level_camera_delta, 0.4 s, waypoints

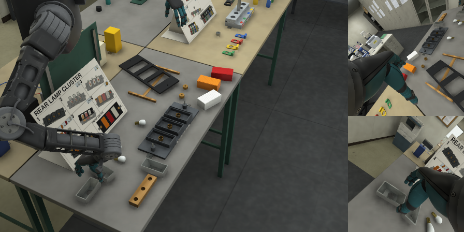R -325 1199 989, 0 100 1, -92 0 40, 74, tips 15 2 125, 24 91 126, 6 91 125, -10 40 66. L -8 983 1803, 0 100 0, -57 0 82, 96, tips 15 12 123, 21 -106 124, 4 -106 125, -13 -107 122. Base. Camera 1280, 0 67 74, 100 0 0

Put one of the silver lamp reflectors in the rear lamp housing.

R499525507500501500492t500504500i500496500m500495500r500500501 L500500500 B500500500
